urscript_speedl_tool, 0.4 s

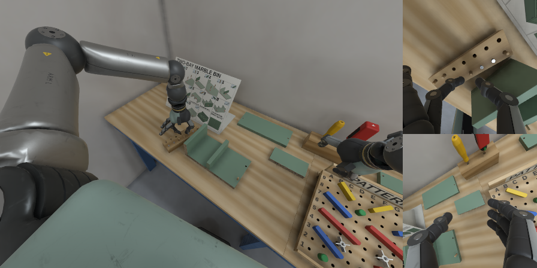R 418 404 246, 24 83 51, 57 30 -76, 67, tips 0 -43 144, 23 42 146, 0 42 147, -23 41 146. L -94 558 478, 0 100 -1, 100 0 2, 19, tips 0 19 145, 23 -102 129, 0 -18 147, -23 -102 129. Base. Camera 638, 0 77 64, 100 0 0

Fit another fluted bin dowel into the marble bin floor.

speedl(in_tool([0.000, 0.000, 0.000, 0.00, 0.00, 0.00]), a=5) # right
rq_move(117) # right
set_thumb([0.000, 0.000, 0.000]) # right
set_index([0.000, 0.000, 0.000]) # right
set_middle([0.000, 0.000, 0.000]) # right
set_ring([0.000, 0.000, 0.000]) # right
speedl(in_tool([-0.001, 0.002, 0.007, 0.00, 0.00, 0.00]), a=5) # left
rq_move(215) # left
set_thumb([0.000, 0.000, 0.000]) # left
set_index([0.000, 0.000, 0.000]) # left
set_middle([0.000, 0.000, 0.000]) # left
set_ring([0.000, 0.000, 0.000]) # left
set_base([0.000, 0.000, 0.000])
